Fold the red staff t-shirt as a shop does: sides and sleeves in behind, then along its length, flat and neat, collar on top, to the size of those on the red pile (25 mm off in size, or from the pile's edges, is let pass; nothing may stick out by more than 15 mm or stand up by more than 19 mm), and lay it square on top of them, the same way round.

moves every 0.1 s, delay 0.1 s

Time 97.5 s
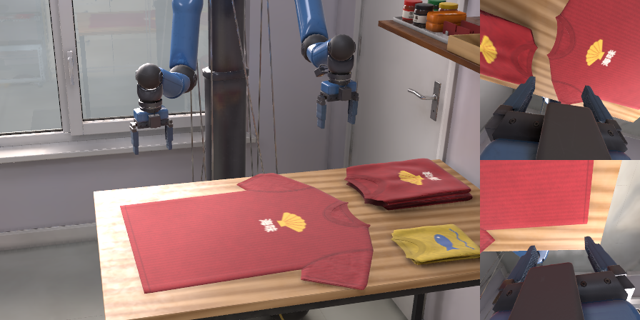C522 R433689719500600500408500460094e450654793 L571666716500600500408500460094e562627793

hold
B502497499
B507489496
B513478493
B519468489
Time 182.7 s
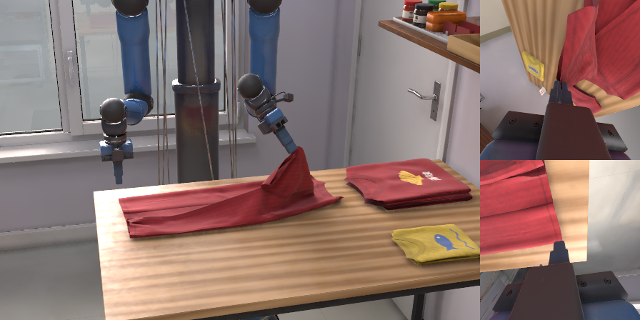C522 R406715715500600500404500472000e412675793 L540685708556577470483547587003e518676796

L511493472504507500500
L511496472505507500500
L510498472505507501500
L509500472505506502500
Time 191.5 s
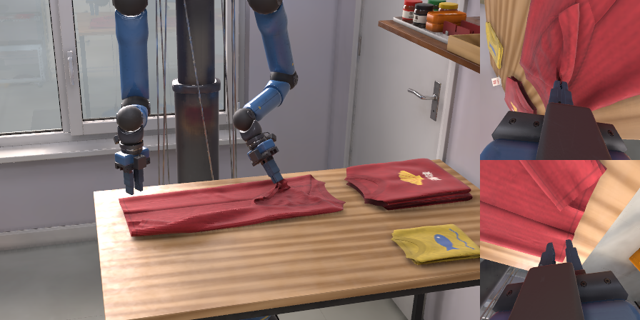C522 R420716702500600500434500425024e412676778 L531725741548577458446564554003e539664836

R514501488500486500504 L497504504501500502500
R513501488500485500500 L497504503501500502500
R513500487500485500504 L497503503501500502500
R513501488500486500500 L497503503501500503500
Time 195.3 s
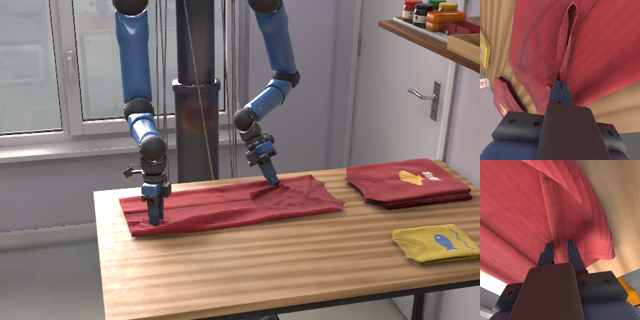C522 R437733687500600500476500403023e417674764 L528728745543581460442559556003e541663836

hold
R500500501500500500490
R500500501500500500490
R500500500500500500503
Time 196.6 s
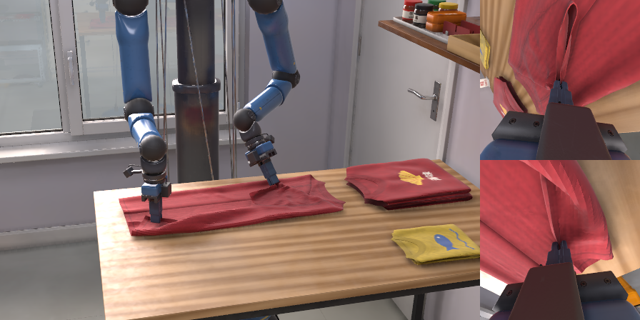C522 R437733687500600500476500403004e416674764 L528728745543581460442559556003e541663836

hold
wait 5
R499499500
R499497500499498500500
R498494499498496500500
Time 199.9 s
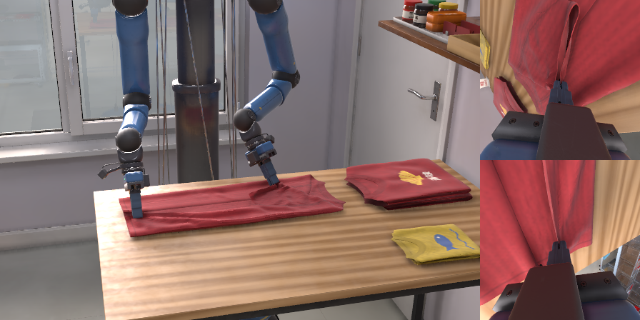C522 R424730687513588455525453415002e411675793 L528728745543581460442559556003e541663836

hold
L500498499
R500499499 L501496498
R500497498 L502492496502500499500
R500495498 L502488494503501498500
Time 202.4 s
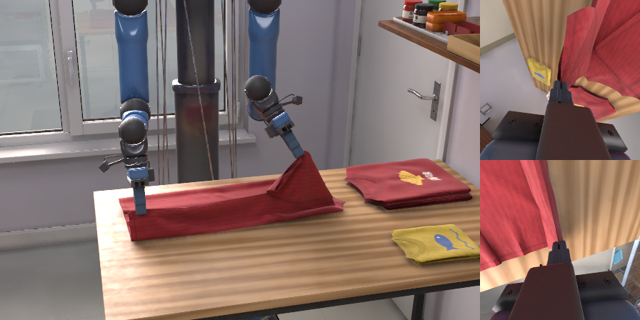C522 R430715664509596473527472408002e415672758 L543684699554579470488543590003e518675787

R504500486506500502500 L509500469507508502500
R504501486506500502500 L509503468507507503500
R504503487506500502500 L510505467508506504500
R505504487506500502500 L510507468508506504500
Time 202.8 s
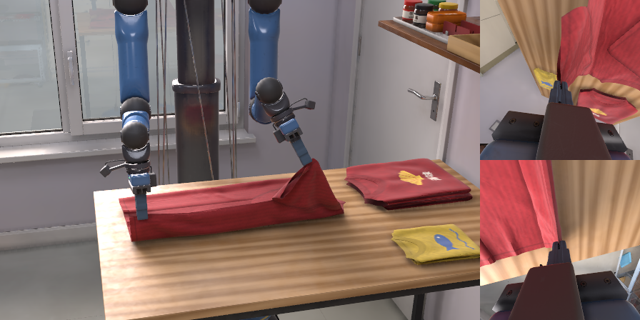C522 R432715657506598483528482406002e417668746 L548684682547584473499531595003e519672771

R505504487506500502500 L509509469508507504500
R504504487506500502500 L508510470508506504500
R503505488505500502500 L508512472508505505500
R503506489505500502500 L508514475508504505500
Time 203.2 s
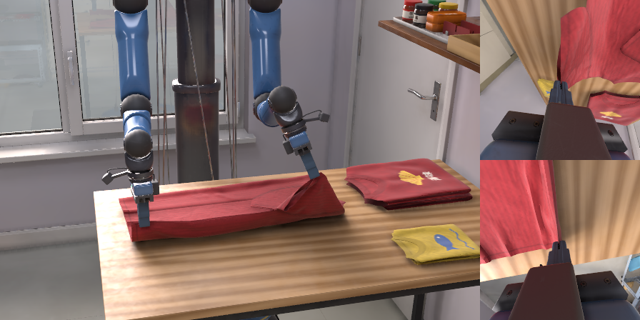C522 R434718651503600492528492404002e419662735 L552689668540590481506518598003e522666756

R503506491504500501500 L506514478507504504500
R502505492503500501500 L505513482505504503500
R501504494503500501500 L504512487504502503500
R501503496 L503509490503502502500
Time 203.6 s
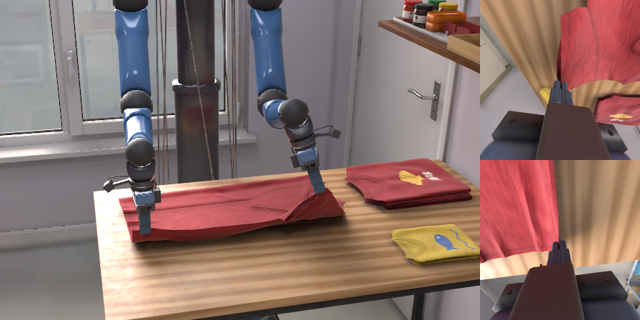C522 R435720647501600498528498404002e421656727 L555695659533594489510508599003e525659744

R501502498501500500500 L502505493502502501500
R501501499 L501503496502501501500
R500500499 L500501498
hold
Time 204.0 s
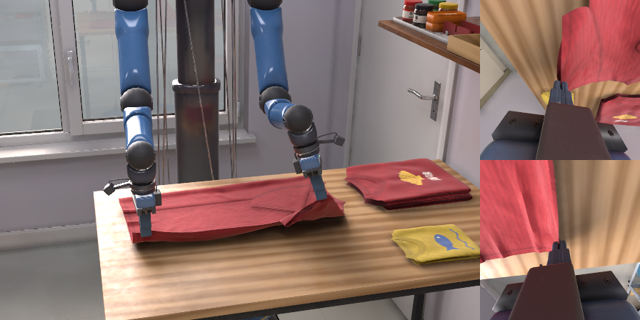C522 R436721646501600500528500404002e421653724 L555698656531595491512505599003e526656740

hold
hold
R500499501 L499499502499500500500
L499498504
R500498502 L498496506499499499500
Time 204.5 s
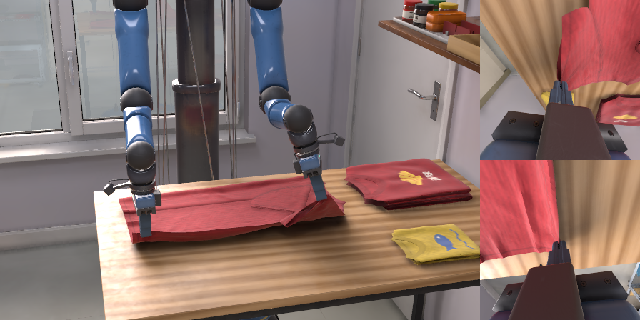C522 R435721646501600500528500404002e421653724 L555698656531595491512505599003e526656740

R499497504499500500500 L498494508498499498500
R499496505498500500500 L497492511497499498500
R498496506498500500500 L495491514496498498500
R498495506498500499500 L495489516495497497500
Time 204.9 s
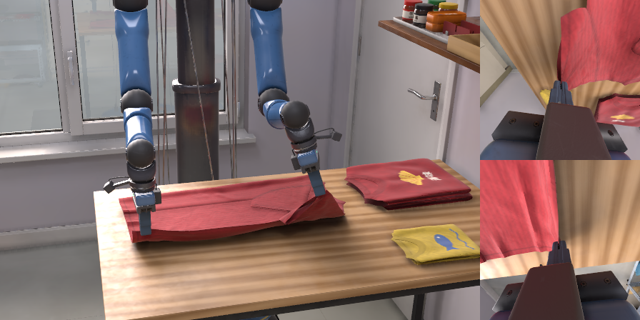C522 R435720647501600498528498404002e421655727 L554696660533594488511509599003e525659744

R498495507497500499500 L494488519495497496500
R498495508496500499500 L493488522494497496500
R498495509496500499500 L493488524493497496500
R497495510496500499500 L493489524493496496500
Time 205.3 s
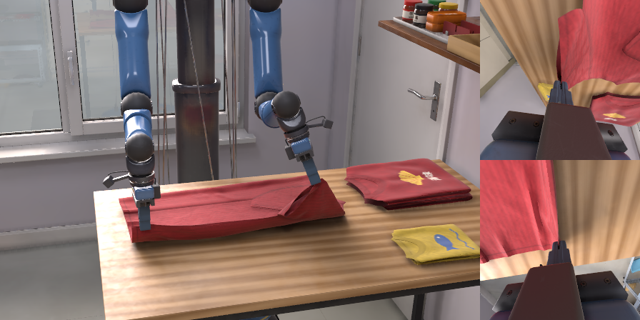C522 R434718650502600493528493404002e420660733 L552691668538590482507517598003e522665754

R497496510496500499500 L493490524493495496500
R497497510495500499500 L493491525494495496500
R497497509495500498500 L493492525494495497500
R496498510495500498500 L493493525493495497500
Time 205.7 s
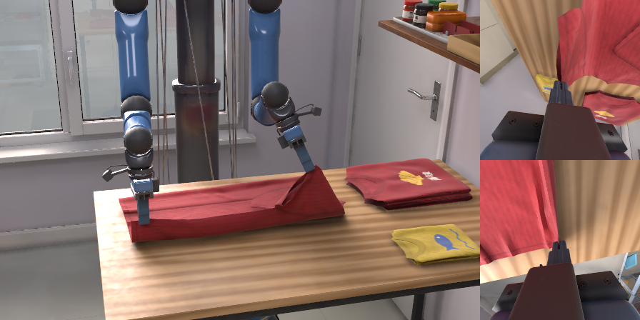C522 R433716654504599486528486405002e418665741 L549686679545586475502527596003e520671766

R497498510495500499500 L493494524493494497500
R498498510495500499500 L493496523494494497500
R498499509495500498500 L493499522494493498500
R497500508495500498500 L494505521494492499500
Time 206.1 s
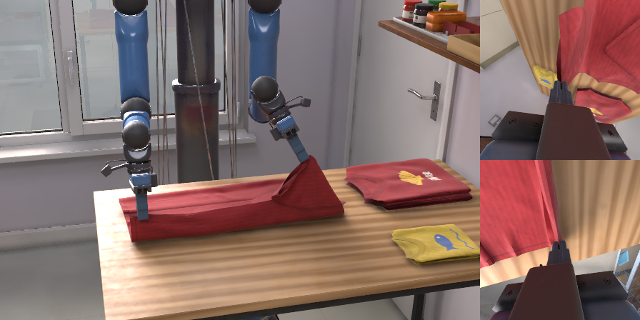C522 R432715658506598479528478406002e417669749 L546683690551581470495537593003e518674778

R497501509495500498500 L494511520495491500500
R497502509495500498500 L494516519496490501500
R497503508495500499500 L494519519495490501500
R498503507495500499500 L494520520495491501500
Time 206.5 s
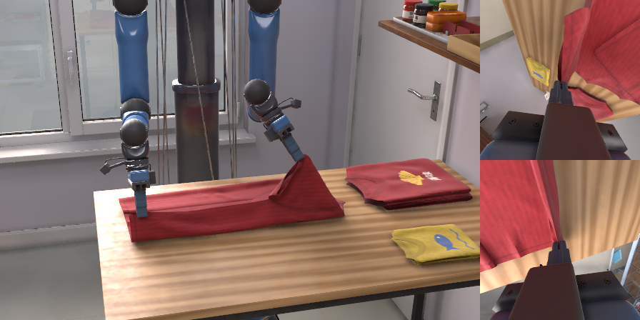C522 R431716662508596472527471408002e415672757 L543687698555578471485544589003e518675788

R498503508495500499500 L495520520495492502500
R498504508495500498500 L494519519495493503500
R498504508495500498500 L494519519494493503500
R497505507495500499500 L494519518494493503500
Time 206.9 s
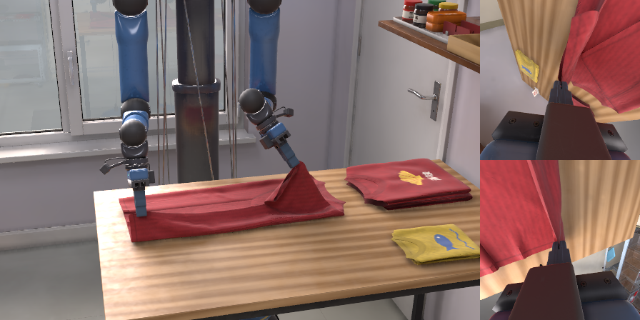C522 R430718666510593464526463411002e414674765 L541697708557578472471550581003e519676799

R497506507496500499500 L494519518494494504500
R498506507496500499500 L494520519494494504500
R498506507496500499500 L494520519494494504500
R498506507496500499500 L495520519494495504500
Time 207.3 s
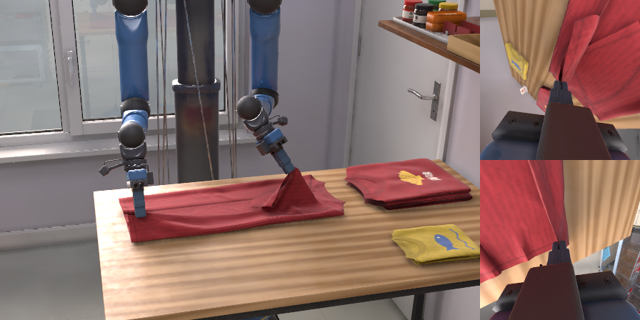C522 R429720669512590458525457414002e413675772 L538705716555578470460556573003e521675810

R498507507497500499500 L495520519494497505500
R498507506497500499500 L494519518493497505500
R498507506497500499500 L494519518493497505500
R498507507497500499500 L494519519494498505500
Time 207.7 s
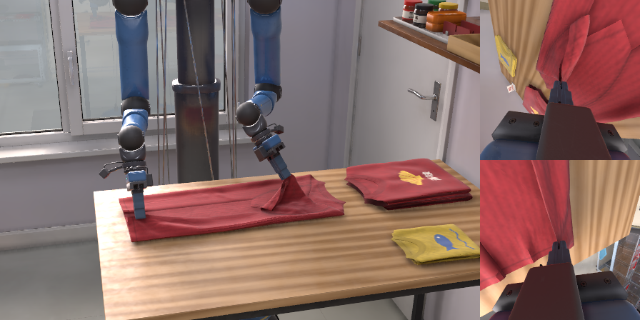C522 R428723672513588454525452416002e412676778 L536714724552578466452560564003e525672821

R498508507497500499500 L494519519494498504500
R498507506497500499500 L494517517495498504500
R498507506 L495515515496499503500
R498506506499500500500 L495512513497500503500
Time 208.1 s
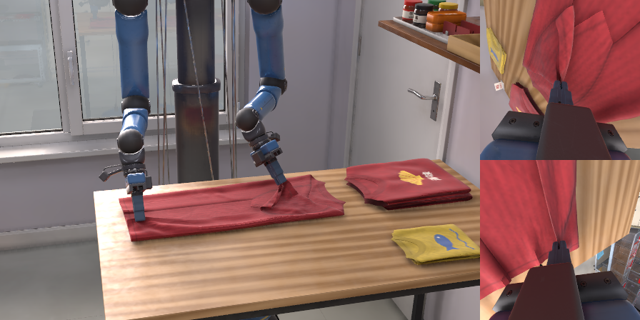C522 R427726675515585450524448418002e411676783 L533722732548578461446562557003e530668831

R499505505498500500500 L496510511498500502500
R499504504 L497508509499499502500
R499503503499500499500 L497506507499500502500
R499502502 L498504505499500501500
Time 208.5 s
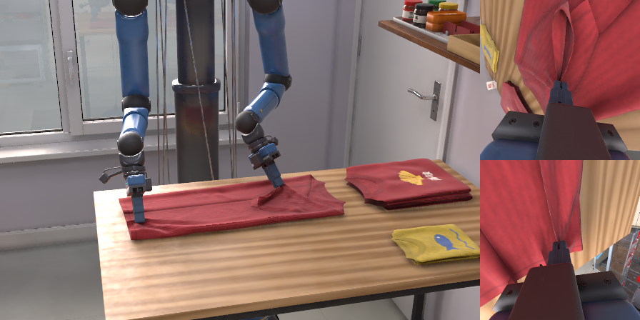C522 R427729677515584448524446419002e411676787 L531727737545579458443562555003e534666835

L499503503
hold
R500500500
hold
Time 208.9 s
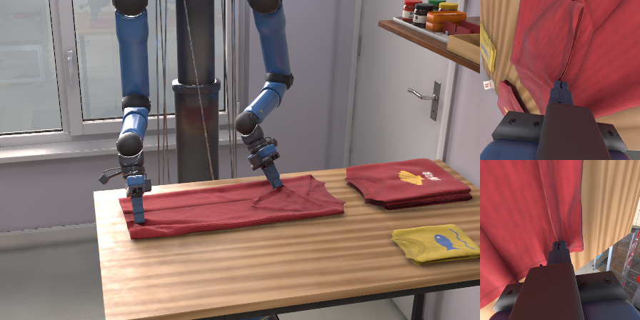C522 R426729677515584448524446419002e411676787 L531729739545579458443562554003e535665835

hold
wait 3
R501499498500500500518 L501498499499500500518
R501498497 L502497498
R501497497 L502498498
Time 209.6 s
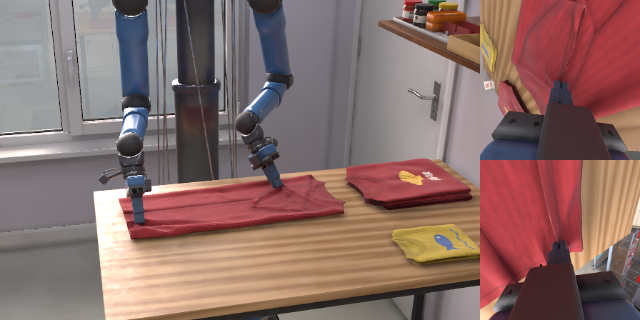C522 R427729677515584448524446419002e411676787 L531728738545578457443562554003e535665835

R501497497 L502497499
R500496500 L500495500
R499493503 L498493502
R498489506 L495490505
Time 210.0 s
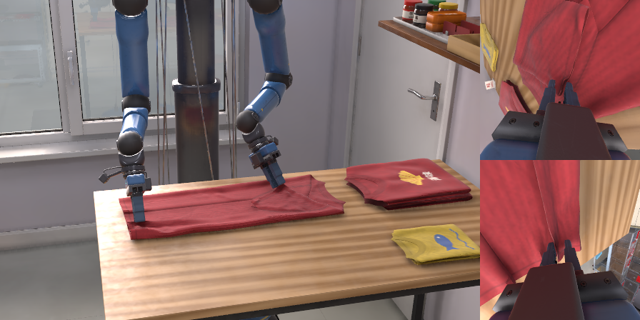C522 R427728677515584448524446419020e411676786 L531726738545578457443562554021e534665836

R498486508 L493488507
R497484510 L491485508
R497484510 L491484508
R498489506 L495490505
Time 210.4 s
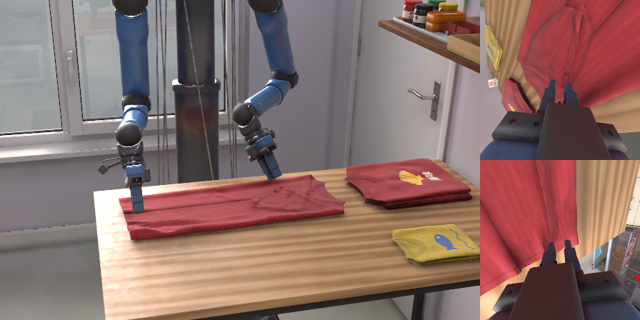C522 R426722680515584448524446419020e411676790 L529722741545578457443562554021e540664836

L498497502
hold
hold
R500500500
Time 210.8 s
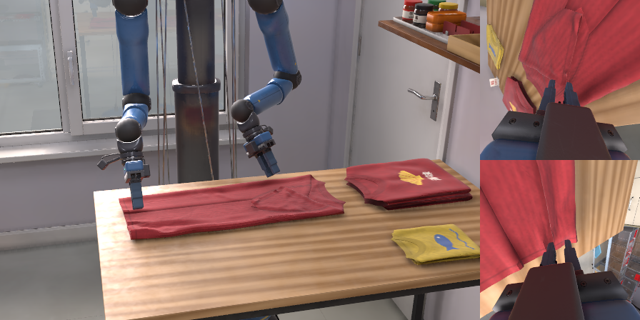C522 R425720681515584448524446419020e411675791 L527719742545578457443562554021e542663835

hold
hold
R502500500500501500500 L500500498501499501500
R504499500501503500500 L500499496
R506499500502504499500 L501499494500498502500
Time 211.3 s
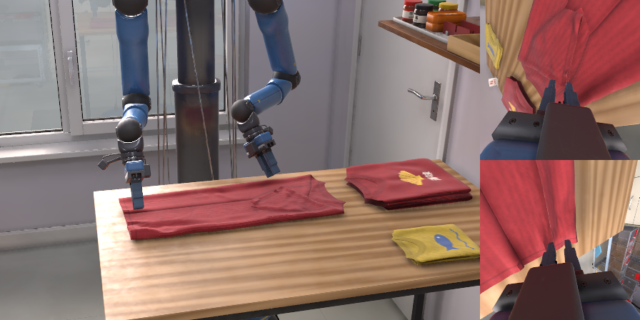C522 R426720681515584448523446419020e411675791 L527719742544579458442561554021e541664835

R509499500502505499500 L501499491500496503497
R511498500503507499500 L500498489501495503500
R514498500504509499497 L500498487502494504500
R517498499504511498500 L500498484502493505500
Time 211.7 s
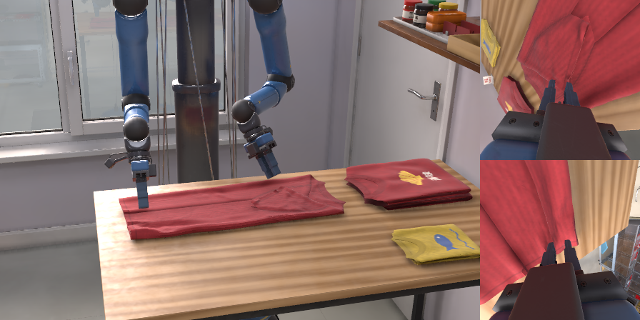C522 R430719681511586450514449415020e410676789 L527718737544581462436558551019e536666833

R519498499505512497500 L500498482502492506500
R521498500506513497500 L500498480502491507500
R522498500506515497497 L500498479502490507496
R523498500507516497500 L500498479502490507500
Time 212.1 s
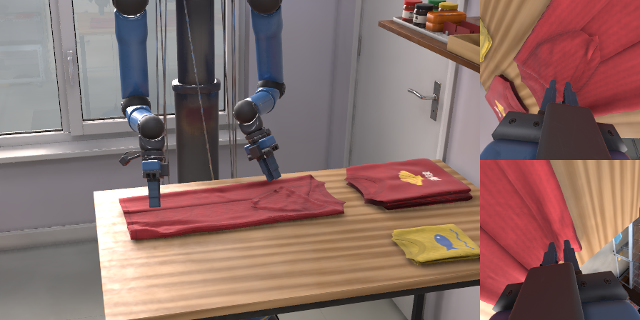C522 R439718681505589456495456410014e411676784 L527718729540587470425550543014e527671825

R524498500507516497500 L500498479502490508500
R524498500507516497500 L500498479502489508500
R523499501507517497496 L499499480502489508497
R522499501507517497500 L498499481502489508500
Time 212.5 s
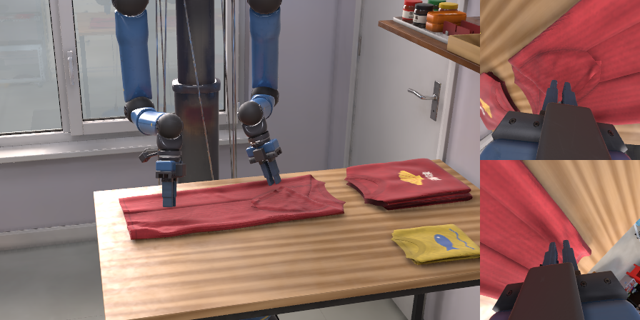C522 R449717681499593464470466411010e415675774 L527717720533592479413539531011e521674812

R522499501507516497500 L498499482503489508500
R521499501507516497500 L498499482503489508500
R521499501507517496500 L498500482502490508500
R521499501507517496500 L498500483502490508500
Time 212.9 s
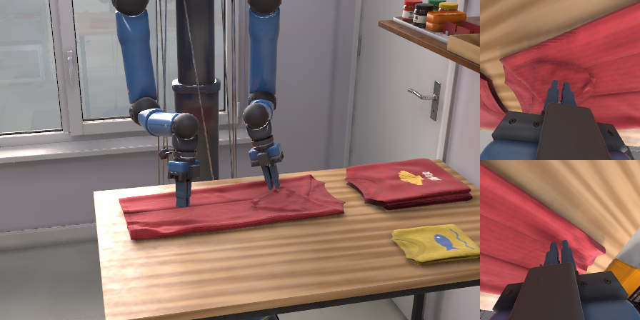C522 R459717681496597475447477419010e421674765 L526717712525596488405526517011e519676798

R520499501507516497497 L498499484502489508497
R520499501507516497500 L498499485502489508500
R520499501507517497496 L498500486502489508500
R519500502507517497500 L497500486502489508500
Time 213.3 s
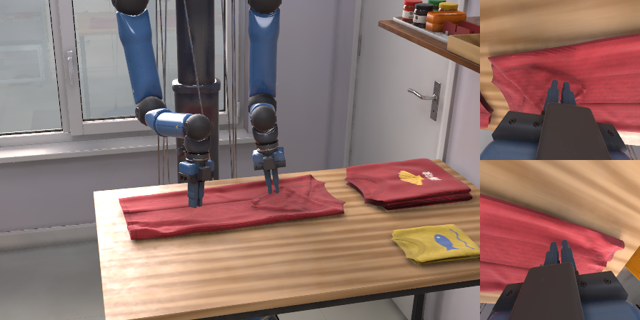C522 R468717681496599486426488433010e427671757 L525717705514599494401514502010e518675787

R518500502507516496500 L497500486502489508495
R518500501507516496500 L497500487502490508500
R519500501506515497495 L497501487502490506500
R519503501504513498500 L497503487501491504500
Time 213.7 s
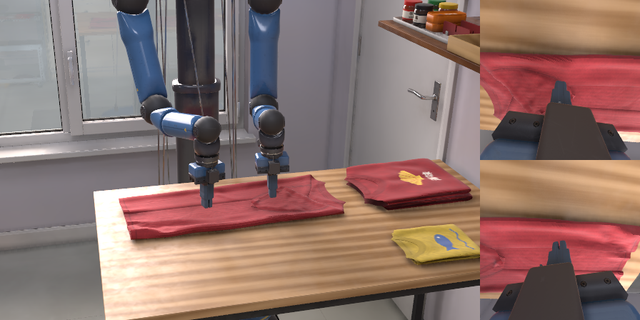C522 R476717682499600497412498453000e433667750 L524717698503600499401502486000e519674778

R518508500502510499500 L497507487501493502500
R517514500500508500500 L498514488500494501500
R514517500500507500500 L498517490499495500500
R509517500500506500500 L499517495500496500500
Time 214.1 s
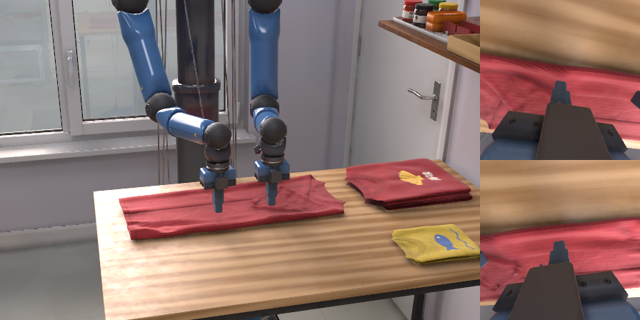C522 R484722682499600500406499467000e437664747 L523722693500600501403500475000e519673772

R505514500499504500500 L499515497500497500500
R502512500 L499513499
R500511500500500499500 L500510500
R499509500 L500508501
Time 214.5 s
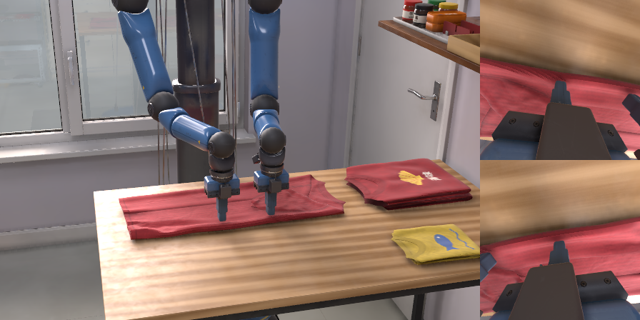C522 R486728682499600500404499472000e439663746 L522729692500600501404500472000e519672771

R499507500 L500507500
R500506501 L500506500
R500504500 L500504500
R500502500 L500502500
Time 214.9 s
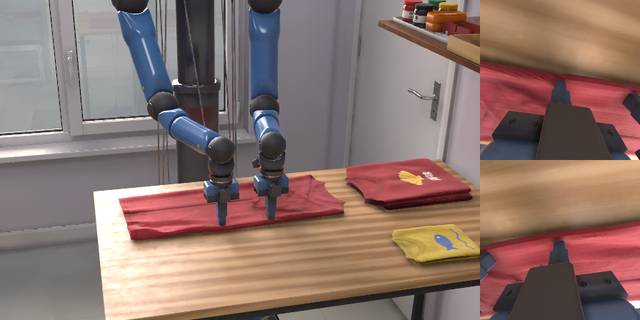C522 R486731682500600500404500472000e439663745 L522731692500600501404500472000e519672771

hold
hold
R498500500 L501500501
R496500499 L503500501
R492500498 L506500502
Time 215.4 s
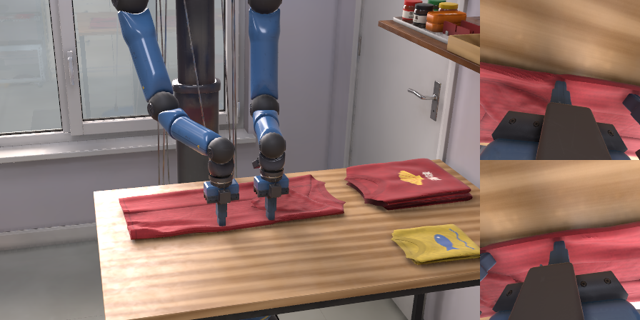C522 R486732682500600500404500472000e439663745 L522732692500600500404500472000e519672771

R489500497 L508500502
R485500495 L511500503
R481499494 L514499504
R478500494 L517499505
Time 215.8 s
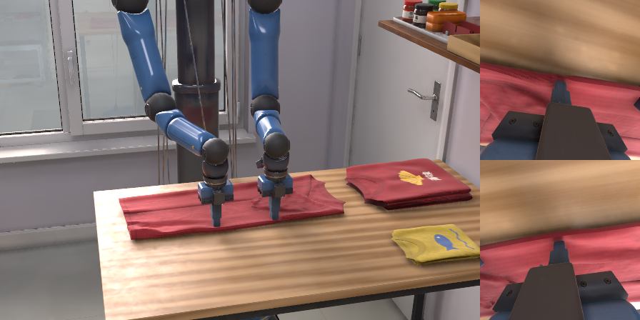C522 R482732680500600500404500472000e436664746 L525732692500600500404500472000e520673772

R477500493 L518500505
R477499493 L518500505
R477499493 L518500505
R477500493 L518500505
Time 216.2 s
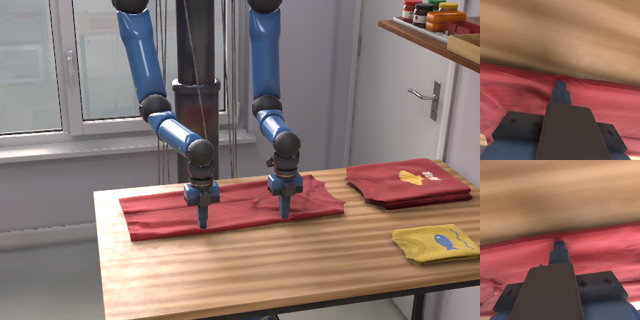C522 R471732677500600500404500472000e432666746 L534732695500600500404500472000e522673773

R477500493 L518500505
R477500493 L518499505
R477500493 L518499505
R477500493 L519500505
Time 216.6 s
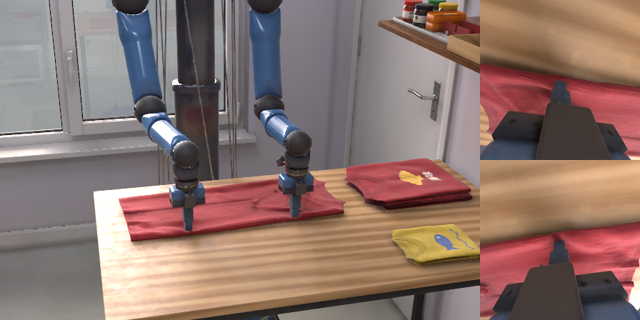C522 R461732674500600500404500472000e428667747 L542732697500600500404500472000e524673774

R478499494 L519500506
R478499494 L519500506
R477500493 L519500506
R476500493 L520500506
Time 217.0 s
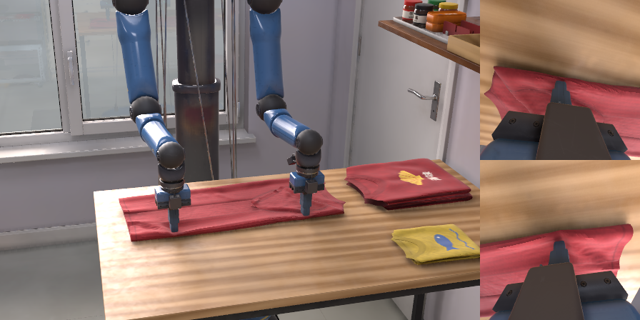C522 R451732671500600500404500472000e424667747 L550732699500600500404500472000e525673775

R476500494 L521500506
R476500494 L520500506
R477499494 L520500506
R478499494 L520500506
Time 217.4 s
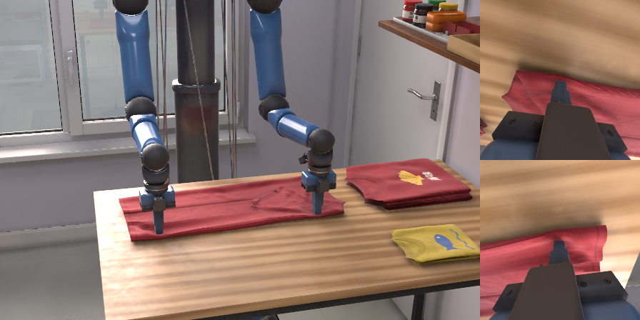C522 R440732669500600500404500472000e420667746 L559732701500600500404500472000e528673775

R478499494 L519499506
R479499494 L518499506
R480499494 L517500506
R482499495 L516500505
